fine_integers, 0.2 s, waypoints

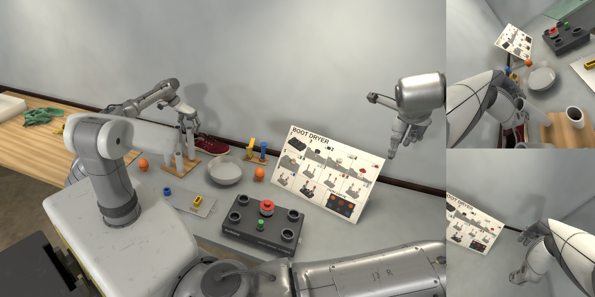R 721 -290 519, 0 0 -100, 100 -8 0, 69, tips 12 8 134, 26 93 135, 7 94 135, -11 43 71. L 678 572 216, 0 0 -100, -57 82 0, 28, tips 15 -29 134, 26 -72 135, 7 -75 135, -11 -46 61. Base. Camera -64 -377 993, 58 55 -60, 69 -73 -1
72109,-28974,51915,23074,21259,0,6950,1157,779,13398,2607,9337,13535,669,9360,13532,-1075,4350,7143,67821,57230,21596,-9346,29959,-2,2781,1510,-2928,13371,2587,-7187,13508,661,-7471,13497,-1085,-4568,6126,0,0,0

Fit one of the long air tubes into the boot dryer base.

72091,-29005,51921,23073,21257,8,6957,1187,781,13402,2605,9354,13535,663,9328,13533,-1075,4332,7118,67612,56354,24547,-9343,29974,-9,1293,1710,-5028,12671,2430,-6159,13217,674,-6403,13076,-1082,-4581,6079,-2,0,-2
